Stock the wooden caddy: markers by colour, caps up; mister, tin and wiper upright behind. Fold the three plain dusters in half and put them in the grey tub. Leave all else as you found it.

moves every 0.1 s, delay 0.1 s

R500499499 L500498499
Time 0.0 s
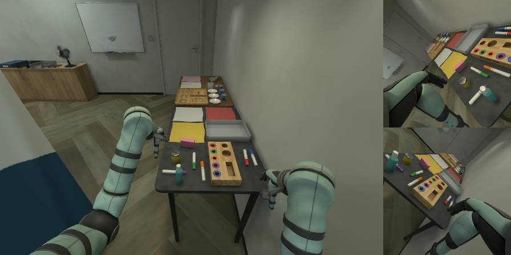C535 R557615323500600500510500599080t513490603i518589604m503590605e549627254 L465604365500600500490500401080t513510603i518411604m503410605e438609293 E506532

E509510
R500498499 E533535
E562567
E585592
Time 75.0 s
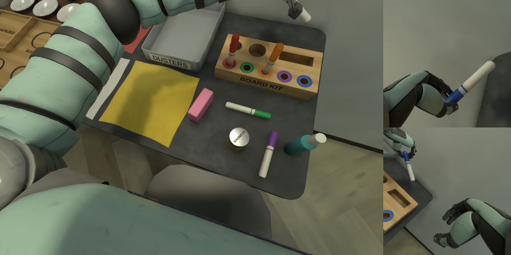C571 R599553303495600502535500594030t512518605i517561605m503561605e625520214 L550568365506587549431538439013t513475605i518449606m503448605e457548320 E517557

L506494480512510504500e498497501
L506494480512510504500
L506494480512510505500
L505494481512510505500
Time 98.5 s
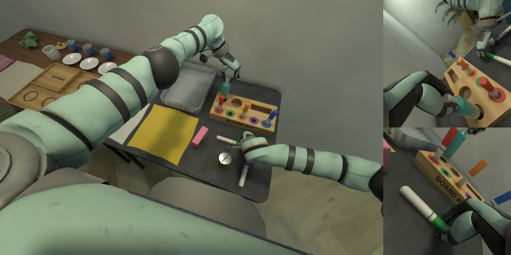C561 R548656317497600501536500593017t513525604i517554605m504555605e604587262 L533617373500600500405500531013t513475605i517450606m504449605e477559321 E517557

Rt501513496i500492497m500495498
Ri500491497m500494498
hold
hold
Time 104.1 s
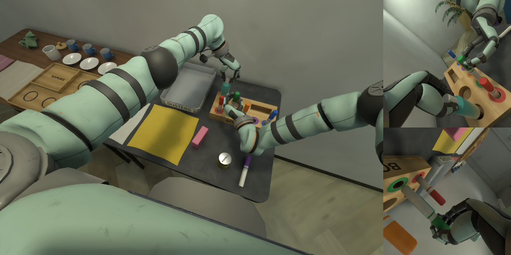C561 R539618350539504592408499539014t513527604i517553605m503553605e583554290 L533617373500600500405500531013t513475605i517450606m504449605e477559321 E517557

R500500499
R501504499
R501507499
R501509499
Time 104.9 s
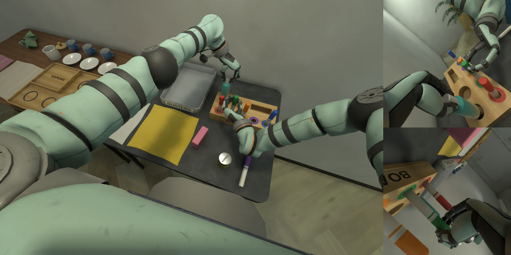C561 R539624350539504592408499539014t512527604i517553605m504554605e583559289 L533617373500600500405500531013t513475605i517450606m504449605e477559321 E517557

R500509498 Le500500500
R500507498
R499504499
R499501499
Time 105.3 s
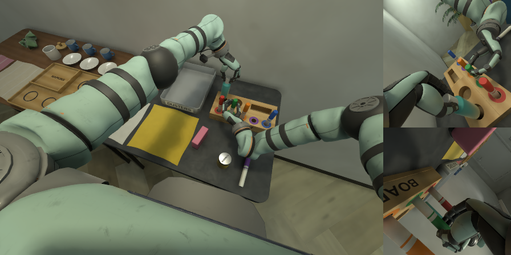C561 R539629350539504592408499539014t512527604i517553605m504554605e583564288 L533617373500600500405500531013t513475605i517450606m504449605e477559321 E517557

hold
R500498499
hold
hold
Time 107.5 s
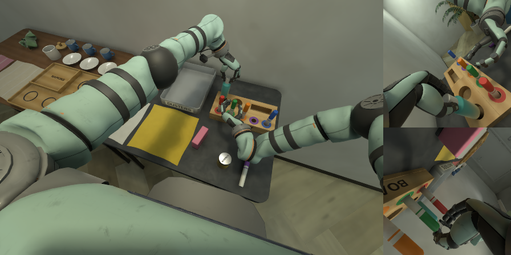C561 R537623344539505592408499539029t513518604i517560605m504560605e586561288 L533617373500600500405500531013t513475605i517450606m504449605e477559321 E517557

R502492479487500506500e510479498
R505498483486500506500e510480497 Le500500500
R507500484485500507500e511481496
R507501484484501507500e510480496
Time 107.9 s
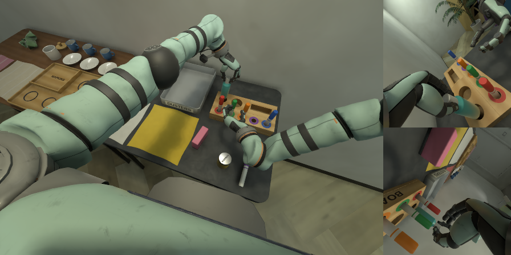C561 R537620336538522590408499539030t513518604i517560605m504560605e591553287 L533617373500600500405500531013t513475605i517450606m504449605e477559321 E517557

R506500484485500506500e509479496
R506500484485500506500e508479495
R506501485484500507500e508479494
R506500485484500507500e508480494
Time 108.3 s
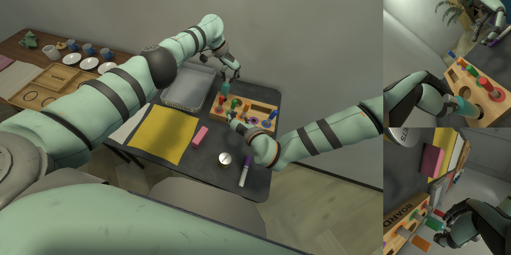C561 R540622328534549580408499540030t513518604i517560605m504560605e596544284 L533617373500600500405500531013t513475605i517450606m504449605e477559321 E517557

R506500484485501506500e509481493
R506501485485501506500e512486490 Le501500500
R506501485484500507500e515489486
R507501485484500507500
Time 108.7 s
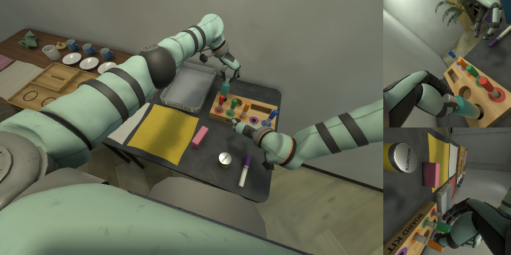C561 R543623321529569566409499540030t513518604i517560605m504560605e601536280 L533617373500600500405500531013t512475605i517450606m504449605e476559322 E517557

R507501485485500507500
R506501485485500506500
R506501486484500506500
R506501486484500507500
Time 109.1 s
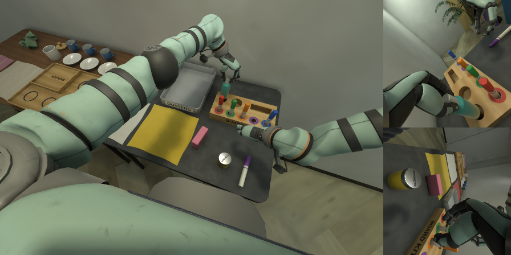C561 R546625314521585548409499541030t513518604i517560605m504560605e605531275 L533617373500600500405500531013t512475605i517450606m504449605e477559321 E517557

R506502485485500507500
R506501485485500506500
R506501486484500506500
R506503486484500507500
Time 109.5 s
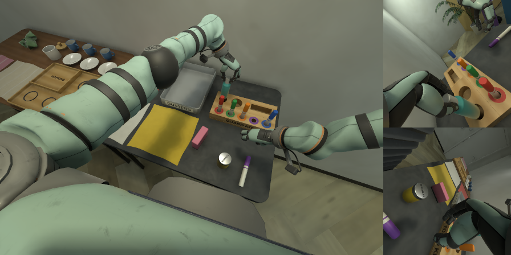C561 R549627307511596527409500541030t513518604i517560605m504560605e609527271 L533617373500600500405500531013t512475605i517450606m504449605e477559321 E517557

R506506486485500507500
R506511487486500506500
R504520489489500504500
R502527493493500503500
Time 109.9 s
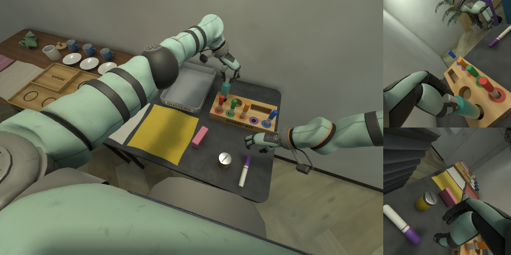C561 R552630300501600504409500541030t513518604i517560605m504560605e611528269 L533617373500600500405500531013t512475605i517450606m504449605e477559321 E517557

R501528496496500502500
R500526498
R499521499
R499517499 Lt502482494i500512496m499505498
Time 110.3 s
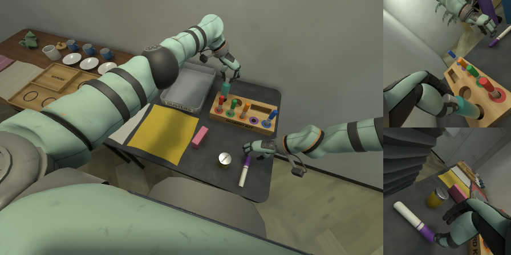C561 R552643298498600496409500541030t513518604i517560605m504560605e612540270 L533617373500600500405500531013t512475605i517450606m504449605e477559321 E517557

R499513499
R499510499
R499505499
hold
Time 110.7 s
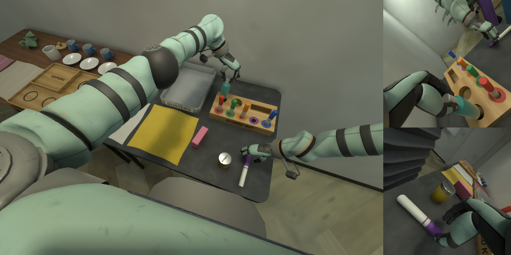C561 R552650298498600496409500541030t513518604i517560605m504560605e612547271 L533617373500600500405500531013t513475605i518450606m502449605e477559321 E517557

hold
R499503500
R499508500
R500509500
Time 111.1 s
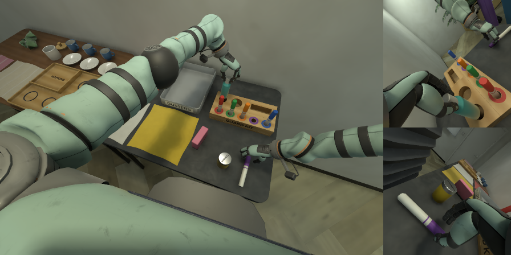C561 R552651298498600497409500541030t513518604i517560605m504560605e612548271 L533617373500600500405500531013t513475605i518450606m502449605e477559321 E517557

R500509499
R499507499
R499505499
hold
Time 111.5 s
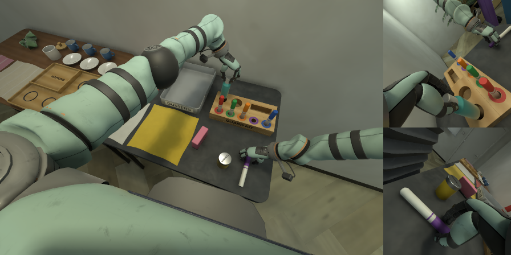C561 R552655298498600497409500541030t513518604i517560605m504560605e611552270 L533617373500600500405500531013t513475605i518450606m502449605e477559321 E517557

hold
hold
Rt500505500i500496500m500495500
hold
Rt500505500i500496500m500495500
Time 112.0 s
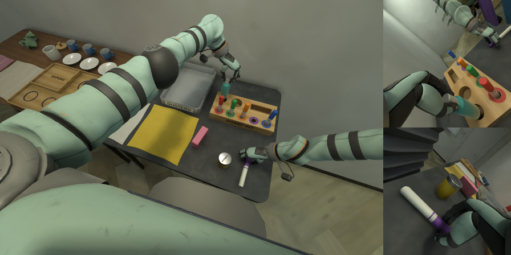C561 R552656298498600497409500541026t513520604i517558605m504558605e611553270 L533617373500600500405500531013t513475605i518450606m502449605e477559321 E517557

Rt500504500i500496500m500495500
Rt499504500i500496500m500495500
Rt499504500i500496500m500495500
Rt500499500i500496500m499500500
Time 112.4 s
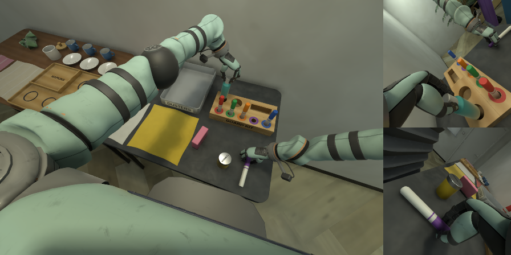C561 R552656298498600497409500541017t513524605i517554605m504553606e611553270 L533617373500600500405500531013t513475605i518450606m502449605e477559321 E517557

Rt500502499i501500500m500499499
Rt501507498i500498499m500498499
Rt501513496i500495498m500496498
Rt501515496i499492497m500495498
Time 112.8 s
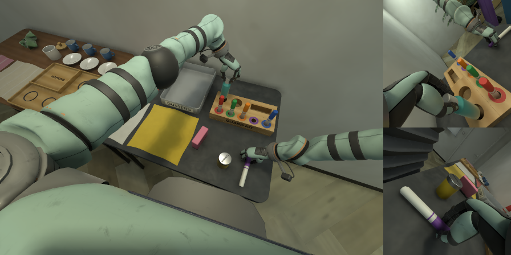C561 R552656298498600497409500541015t513525604i518553605m504553605e611553270 L533617373500600500405500531013t513475605i518450606m502449605e477559321 E517557

Rt501513496
hold
hold
R499494500i500493498
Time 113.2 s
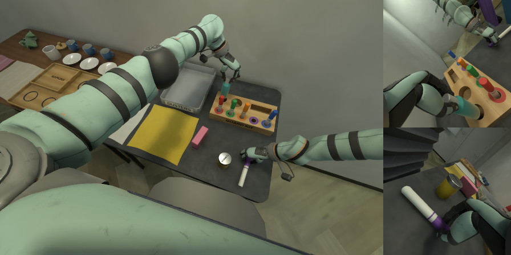C561 R552656298498600497409500541014t513526604i517552605m503552605e611553270 L533617373500600500405500531013t513475605i518450606m502449605e477559321 E517557

R499488500
R499482499 Lt501482494m501505498
R499476499
R499469499
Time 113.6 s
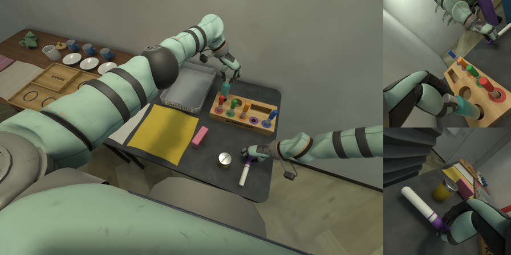C561 R552651298498600497409500541014t513526604i517553605m503552605e612549270 L533617373500600500405500531013t512475605i518450606m502448605e477559321 E517557

R499463500
R500459502503499498500
R500459505506499497500
R500466508510500496500
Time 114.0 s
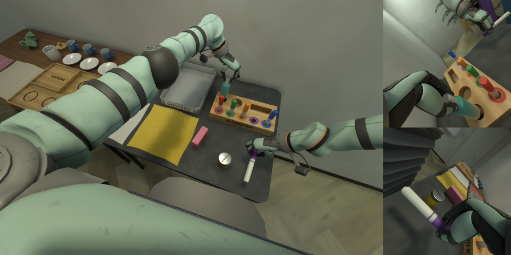C561 R553637299500600499409500540014t513526604i518553605m503552605e612534269 L533617373500600500405500531013t512475604i518450606m503448605e477559321 E517557

R501475510513500494500
R502484511515499493500e498489498
R502489512515499493500
R502491512515500494500
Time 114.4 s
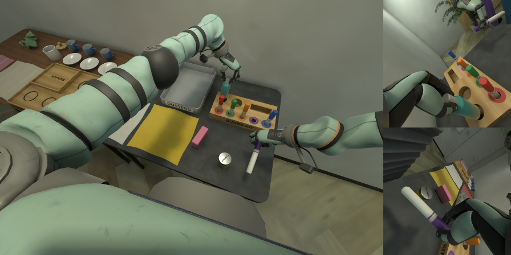C561 R554625305509597521408500540014t513526604i518553605m503552605e612524267 L533617373500600500405500531013t512475604i518450606m503448605e477559321 E517557

R502491512515500494500
R502492512515500493500
R501492511515500493500
R501491511516499493500
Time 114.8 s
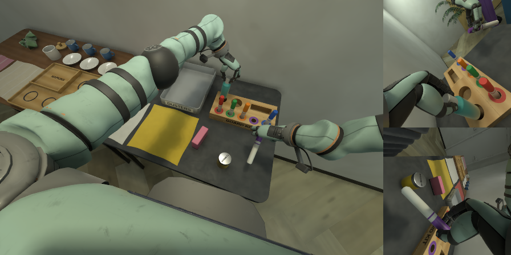C561 R556622312518589542408500540014t513526604i518553605m503552605e612525266 L533617373500600500405500531013t512475604i518450606m503448605e477559321 E517557

R502491512516499493500
R502492512515500494500e506514498
R502492512515500494500
R502493512515500493500
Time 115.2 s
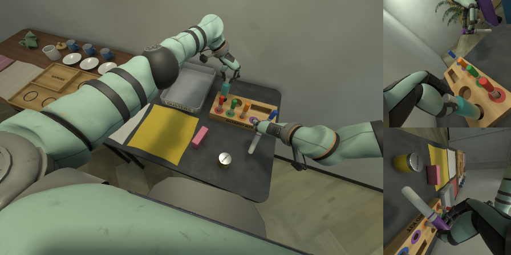C561 R557618318526575561408500539014t513526604i518553605m503552605e614529266 L533617373500600500405500531013t512475604i518450606m503448605e477559321 E517557

R502493512515499493500
R502492512516499493500 Lt503483495i499513495
R502492512516500493500
R502492512515500494500
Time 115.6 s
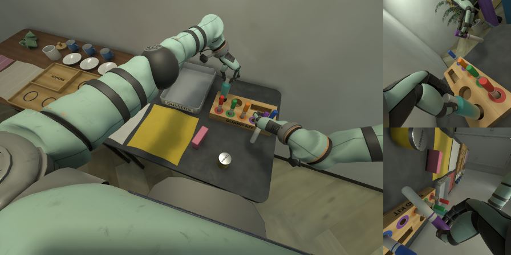C561 R559615324531558575408501538014t513526604i518553605m503552605e615534266 L533617373500600500405500531013t512475604i518450606m503448605e477559321 E517557

R502493512515499494500e498513504
R502493512516499493500t500512497i500492498e497513506
R502493512515500493500
R502493512514500494500
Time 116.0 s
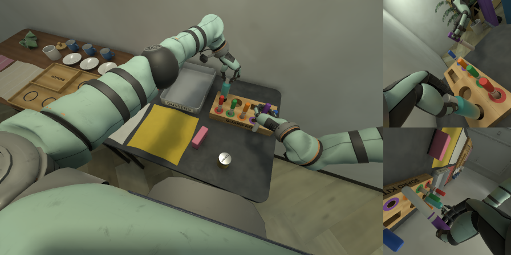C561 R560611331536533587407501538014t513526604i518552605m503552605e614540267 L533617373500600500405500531013t512475605i517450606m503448605e477559321 E517557

R502493512514500494500
R502495511513500494500
R502499510511499495500
R502507509508499497500e493515507
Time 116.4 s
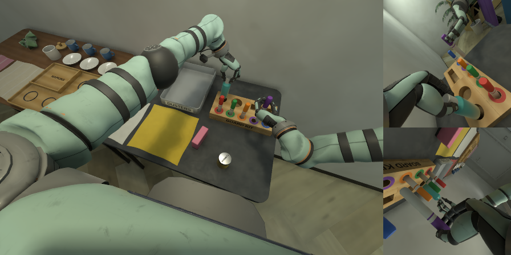C561 R562609336538512592407502538014t513526604i518552605m503552605e613546268 L533617373500600500405500531013t512475605i517450606m503448605e477559321 E517557

R502515508505500498500
R501516506503500499500
R501515503
R501511501
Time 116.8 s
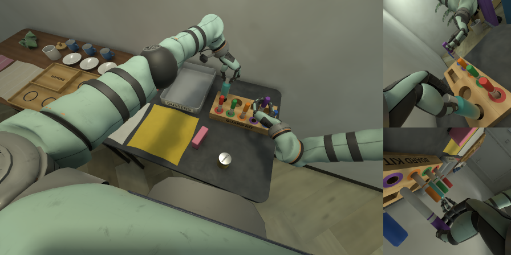C561 R563615340537504593407501537014t513526604i518552605m503552605e611553270 L533617373500600500405500531013t512475605i517450606m503448605e476559321 E517557

R500507501
R499503500
R499500499
hold
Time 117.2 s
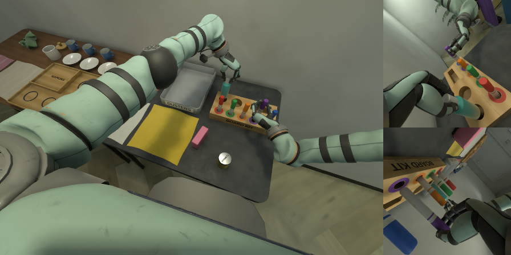C561 R563618341537504593407501537014t513526604i518552605m503552605e610557271 L533617373500600500405500531013t512475605i517450606m503448605e476559321 E517557

hold
R498502500
R497506501
R497508500e494507505
R498509499 Le501500500
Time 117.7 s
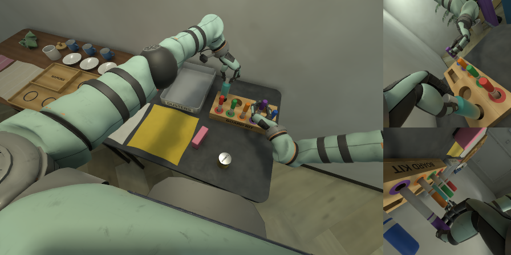C561 R563619341537504593407501537014t513526604i518552605m503552605e610558271 L533617373500600500405500531013t512475605i517450606m503448605e476559321 E517557

R498510499
R499510499
R499510499
R499510499
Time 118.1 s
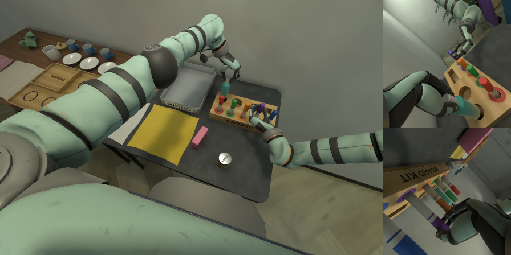C561 R563625341537504593407501537014t513526605i518552605m503552605e608562272 L533617373500600500405500531013t512475605i517450606m503448605e476559321 E517557

R499508499
R499506499
R499503499
hold
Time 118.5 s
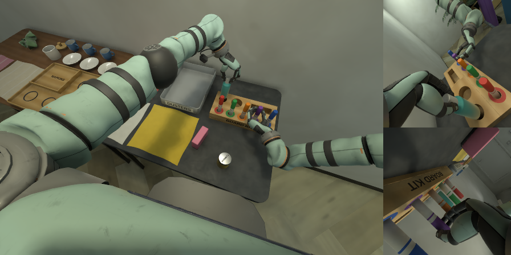C561 R563629341537504593407501537014t513525605i518552605m503552605e607566272 L533617373500600500405500531013t512475605i517450606m503448605e476559321 E517557

Rt502513496
hold
Rt502510497i499495498m500497499
Rt500503499i500498499m500499499
Rt500499500i500501500m500501500
Rt500499500m500501500
Rt500498500i500502500m500502500
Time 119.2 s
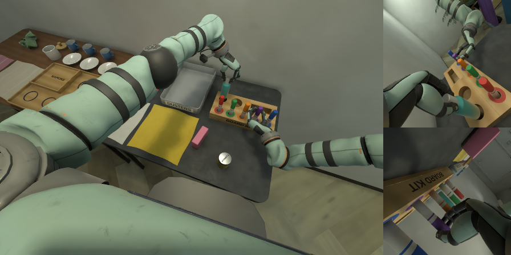C561 R563630341537504593407501537016t512524605i518553605m503553605e607566272 L533617373500600500405500531013t512475605i517450606m503448605e476559322 E517557

Rt500498500i500503500m500503500
Rt500495500i500506500m500506500
Rt501496500
hold
